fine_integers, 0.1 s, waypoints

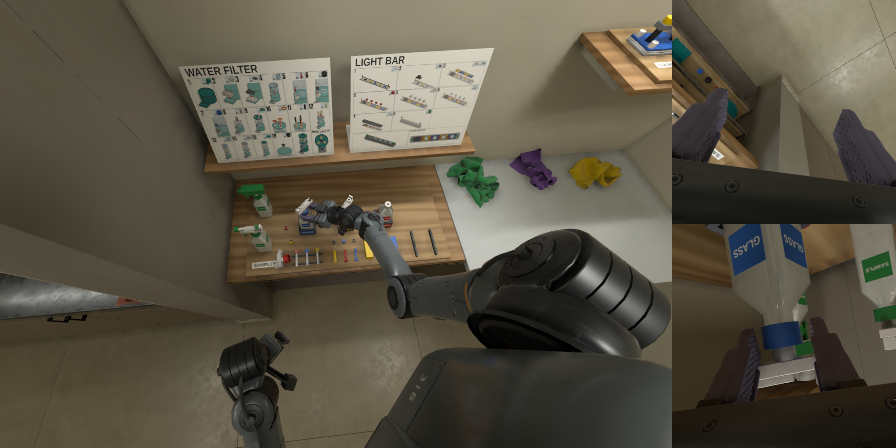R 577 -325 1029, 83 24 -51, -27 96 1, 46. L 309 91 1147, 0 0 -100, 0 100 0, 94. Base. Head -50 65. Camera 199 -47 1885, 28 -33 -90, -77 -64 0
57731,-32504,102949,-2872,20944,1703,4552,30922,9130,114742,-1,-31408,-12,9400,0,0,0,-8723,11263

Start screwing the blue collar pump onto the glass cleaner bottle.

55364,-30850,107657,-6615,22101,-146,3570,30964,9058,114760,0,-31415,0,9400,-27,-20,0,-8673,11257
